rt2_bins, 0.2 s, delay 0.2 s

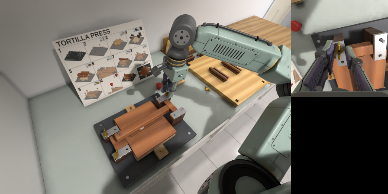R 601 14 1016, 0 0 -100, -99 -11 0, 23. Base. Camera 261 218 1444, 60 -19 -78, -26 -96 3

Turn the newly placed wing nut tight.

0 116 134 130 128 128 176 205 128 128 128
